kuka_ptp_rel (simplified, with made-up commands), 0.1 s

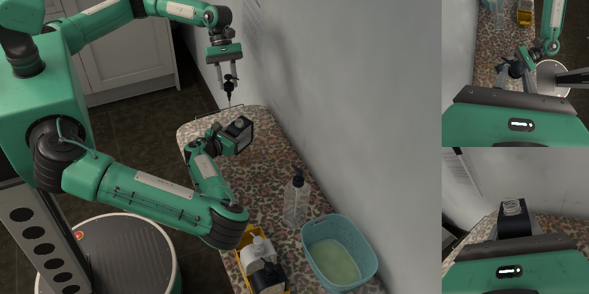R joints 68 34 -108 114 -28 -59 -75, 600 -20 851, 87 44 -20, 45 -89 0, 50. L joints 85 35 -79 98 -68 67 140, 578 19 1023, -11 -64 -76, -99 15 1, 31. Torso joints 596. Base. Camera 235 -1018 1882, 19 67 -72, 94 -34 -6

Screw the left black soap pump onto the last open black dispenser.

R: PTP_REL {A1 -0.19, A2 0.61, A3 0.14, A4 0.73, A5 0.01, A6 -0.30, A7 -0.32}
R: GRIP(39.6)
L: PTP_REL {A1 0.20, A2 -1.80, A3 -0.28, A4 -1.01, A5 -0.50, A6 -0.42, A7 0.76}
L: GRIP(21.6)
